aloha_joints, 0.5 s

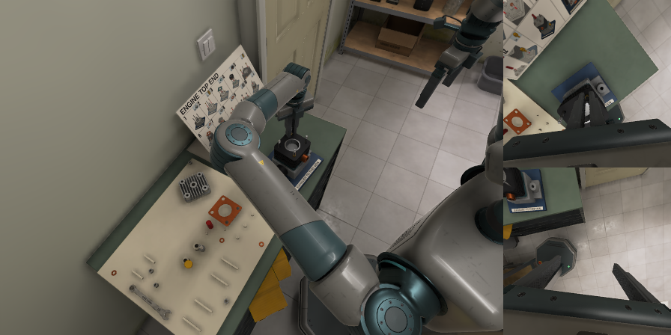R joints 159 -16 130 133 35 51 109, 354 -401 327, 0 0 -100, 0 -100 0, 128. L joints 102 5 -106 81 -76 78 58, 622 -61 154, 0 0 -100, -26 -97 0, 10. Torso joints 742. Base. Camera 168 412 988, 44 -27 -86, -62 -78 -6
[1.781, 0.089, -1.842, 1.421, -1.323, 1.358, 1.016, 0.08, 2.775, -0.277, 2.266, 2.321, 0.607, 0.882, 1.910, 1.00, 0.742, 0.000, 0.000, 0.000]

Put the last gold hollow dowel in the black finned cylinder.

[1.780, 0.088, -1.842, 1.419, -1.323, 1.360, 1.007, 0.17, 2.776, -0.277, 2.265, 2.322, 0.606, 0.881, 1.909, 1.00, 0.742, 0.000, 0.000, 0.000]
